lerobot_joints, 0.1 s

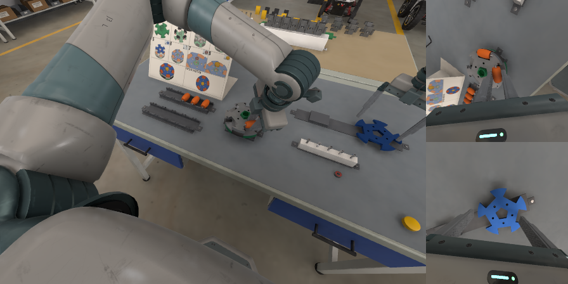R joints 95 30 -102 58 -82 84 -125, 775 -310 58, 0 0 -100, -48 -87 0, 128. L joints 107 20 -106 123 81 -91 48, 536 94 101, 33 24 -91, -74 -53 -41, 25. Torso joints 608. Base. Camera 123 33 524, 54 27 -80, 45 -89 0
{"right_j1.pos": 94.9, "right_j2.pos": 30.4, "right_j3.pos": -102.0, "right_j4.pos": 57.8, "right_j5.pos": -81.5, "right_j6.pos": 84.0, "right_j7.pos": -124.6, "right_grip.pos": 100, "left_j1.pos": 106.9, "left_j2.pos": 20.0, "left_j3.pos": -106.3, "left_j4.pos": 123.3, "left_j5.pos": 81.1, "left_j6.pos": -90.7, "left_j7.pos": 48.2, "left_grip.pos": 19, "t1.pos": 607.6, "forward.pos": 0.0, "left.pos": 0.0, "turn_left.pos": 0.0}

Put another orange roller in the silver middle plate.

{"right_j1.pos": 94.9, "right_j2.pos": 30.4, "right_j3.pos": -102.0, "right_j4.pos": 57.8, "right_j5.pos": -81.5, "right_j6.pos": 84.0, "right_j7.pos": -124.6, "right_grip.pos": 100, "left_j1.pos": 106.6, "left_j2.pos": 20.1, "left_j3.pos": -106.6, "left_j4.pos": 123.3, "left_j5.pos": 80.8, "left_j6.pos": -90.6, "left_j7.pos": 48.3, "left_grip.pos": 0, "t1.pos": 607.6, "forward.pos": 0.0, "left.pos": 0.0, "turn_left.pos": 0.0}
